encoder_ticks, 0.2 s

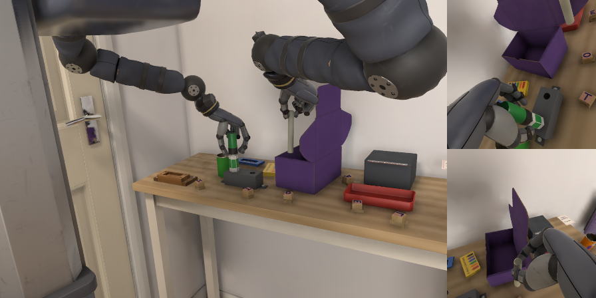R joints 38 17 -72 101 -3 -76 116, 529 41 233, 28 49 -83, 87 -49 0, 3, tips 15 34 124, 16 60 125, 7 45 63, -10 43 56, -22 42 51. L joints 29 48 -58 87 47 -35 10, 523 251 109, -1 0 -100, -88 47 1, 36, tips 15 -21 124, 24 -72 125, 6 -72 125, -10 -41 65, -21 -39 59. Torso joints 895. Base. Camera -193 -458 389, 67 70 -26, 71 -70 -7
2479,2244,1232,3196,2012,1182,3371,3,15,34,124,16,60,125,7,45,63,-10,43,56,-22,42,51,2374,2600,1389,3043,2582,1655,2160,36,15,-21,124,24,-72,125,6,-72,125,-10,-41,65,-21,-39,59,895,0,0,2048

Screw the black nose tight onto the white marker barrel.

2479,2245,1232,3196,2012,1182,3371,0,16,41,122,17,53,123,7,45,63,-10,43,56,-22,42,51,2283,2541,1504,3093,2315,1527,2473,36,16,-21,124,24,-72,125,6,-72,125,-10,-40,66,-21,-39,59,895,0,0,2048
